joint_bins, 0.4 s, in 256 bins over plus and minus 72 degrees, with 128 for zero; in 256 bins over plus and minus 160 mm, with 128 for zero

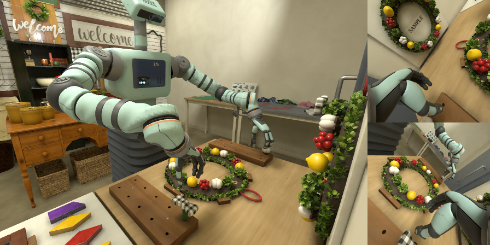R joints 58 47 -55 65 131 -82 -49, 534 -200 120, 0 1 -100, -1 100 1, 44, tips 13 11 105, 18 68 105, 3 67 105. L joints 39 47 -39 91 62 -69 45, 555 231 99, 0 0 -100, -96 26 0, 44, tips 13 -11 104, 18 -68 105, 3 -67 105. Torso joints 329. Base. Camera 824 -509 396, -68 68 -27, 71 71 0

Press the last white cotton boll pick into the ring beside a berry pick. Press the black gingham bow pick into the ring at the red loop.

132 119 132 96 134 116 111 139 128 128 128 128 128 128 128 128 128 125 136 131 110 154 147 77 140 128 128 128 128 128 128 128 128 128 128 128 128 128
